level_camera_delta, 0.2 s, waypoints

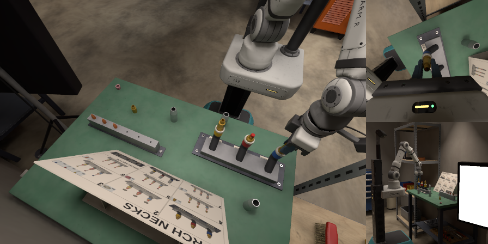R 312 458 206, 0 100 1, -62 1 -78, 20. Base. Camera 609, 1 84 54, 100 -1 0

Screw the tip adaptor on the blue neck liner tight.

R501500499500558500480
